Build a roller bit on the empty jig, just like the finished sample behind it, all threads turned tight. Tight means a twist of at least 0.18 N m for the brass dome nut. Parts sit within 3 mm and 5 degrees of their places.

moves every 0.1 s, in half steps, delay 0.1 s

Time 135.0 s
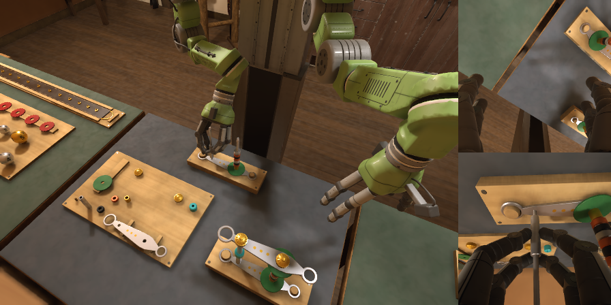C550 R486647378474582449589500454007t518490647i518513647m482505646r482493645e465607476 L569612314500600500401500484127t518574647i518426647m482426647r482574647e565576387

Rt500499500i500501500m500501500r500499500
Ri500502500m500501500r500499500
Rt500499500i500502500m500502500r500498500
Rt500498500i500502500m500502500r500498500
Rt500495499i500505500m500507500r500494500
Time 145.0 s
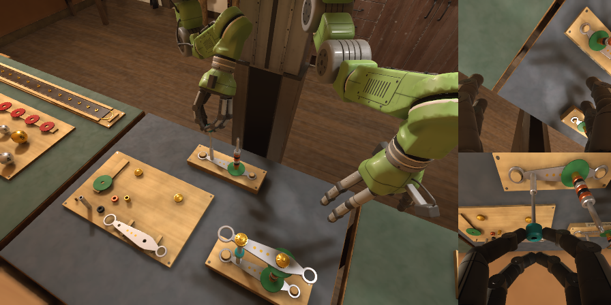C550 R486622377474582448589500455016t518484647i518516647m482507646r482495646e469606468 L569612314500600500401500484127t518574647i518426647m482426647r482574647e565576386

R501572504
R500564503500500500500
R500546503
R500528503t500508497i500489496m500491496r500509496
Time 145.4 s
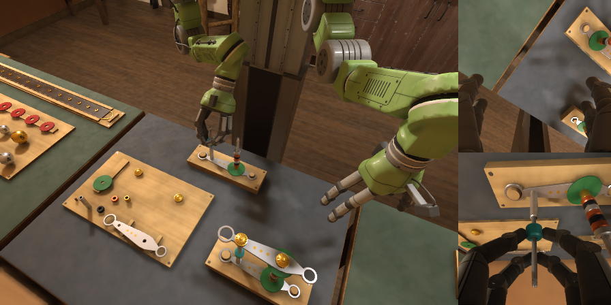C550 R486637377473582449589500454016t518484647i518516647m482507646r482495646e466607473 L569612314500600500401500484127t518574647i518426647m482426647r482574647e565576386

R502512503t500503499i500496499m500497499r500503499
Rt500499500i500501500m500501500r500499500
R500500503t500499500i500501500m500501500r500499500
Rt500498500i500502500m500502500r500498500
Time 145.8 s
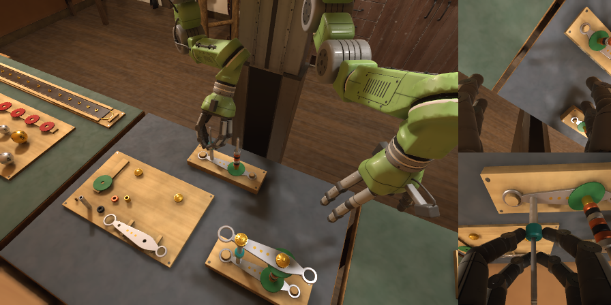C550 R486639377474582449589500454021t518482647i518518647m482509646r482493646e466607474 L569612314500600500401500484127t518574647i518426647m482426647r482574647e565576386

Rt500498500i500502500m500502500r500498500
Rt500494500i500505500m500507500r500493500
Rt500492499i500508499m500515500r500484500
Rt500495499i500506499r500484500
Rt500499500i500503500
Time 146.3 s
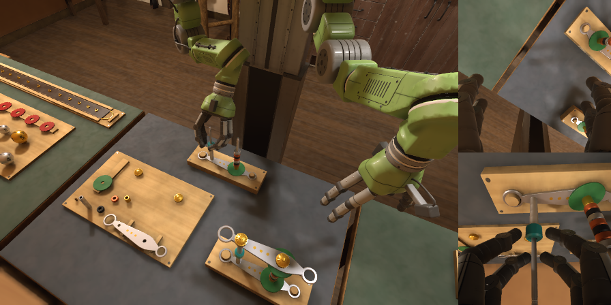C550 R486639378474582449589500454032t518475646i518523647m482517646r482484646e466607474 L569612314500600500401500484127t518574647i518426647m482426647r482574647e565576386

hold
hold
R500482503t500504500i500495500m500496500r500504500
R500462503500502500500t500503499i500496499m500497499r500503499
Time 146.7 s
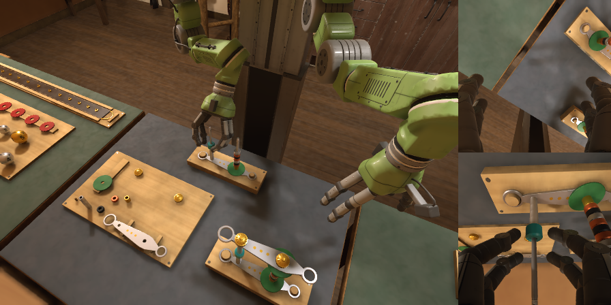C550 R486639378474582449589500454034t518475647i518525647m482524646r482476646e466607474 L569612314500600500401500484127t518574647i518426647m482426647r482574647e565576386

R501436502500504500500t500506498i500491497m500491498r500509498
R501414502500504500500t500502500i500498500m500498500r500502500
R498406501500504500500t500502500i500497500m500497500r500502500
R494410499500506500500t500499501i500502501m500502501r500498501
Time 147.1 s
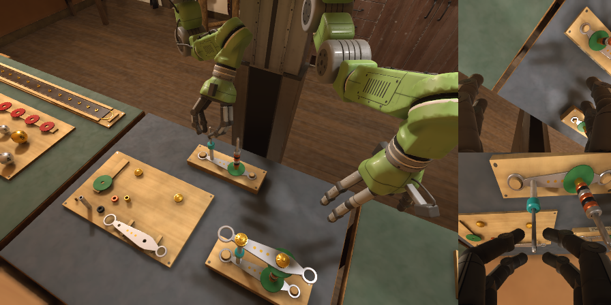C550 R486621378473582449588500452023t518480646i518519646m482518646r482481645e469606468 L569612314500600500401500484127t518574647i518426647m482426647r482574647e565576386

R480432493500506500500t500501500i500498500m500498500r500502500
R462456483500506500500t500500501i500501501m500502501r500499501
R437478473r500499501
R418492464500506503500
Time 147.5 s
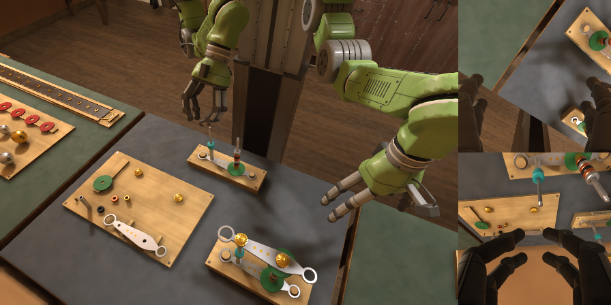C550 R480611375471582451586499449022t518480647i518519646m482518646r482482646e473605463 L569612314500600500401500484127t518574647i518426647m482426647r482574647e565576386

R407498460498506501500i500501500
R406500458500506500500
R406500458498506501500
R406498458498506501500
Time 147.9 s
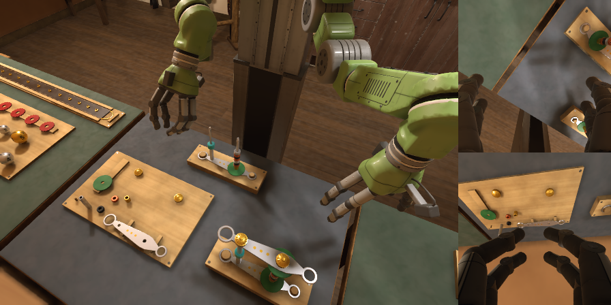C550 R458611364469582452584500445024t518480647i518520647m482520647r482481647e475606456 L569612314500600500401500484127t518574647i518426647m482426647r482574647e565576387

R406498458498506501500
R406500458500506503500
R409512459500506503500
R411526459498506501500
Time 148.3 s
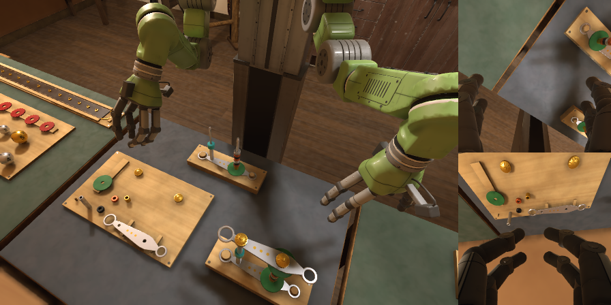C550 R440611356467582453582500442024t518480647i518520647m482520647r482481647e474605447 L569612314500600500401500484127t518574647i518426647m482426647r482574647e565576387

R418542464498506501500
R425558467498506501500
R429566469498506501500
R429566469498506501500
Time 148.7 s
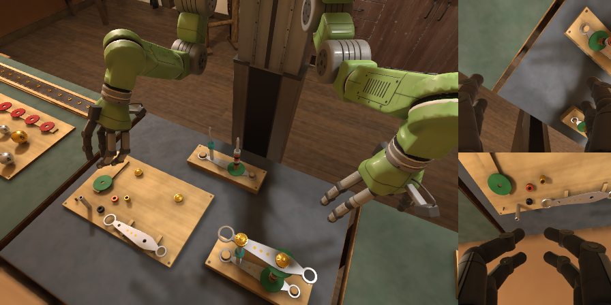C550 R422621347465582455579500439024t518480647i518520647m482520647r482481647e469606440 L569612314500600500401500484127t518574647i518426647m482426647r482574647e565576387

R430566467500506500500
R430566467
R438560471497504500500
R450550477497504500500
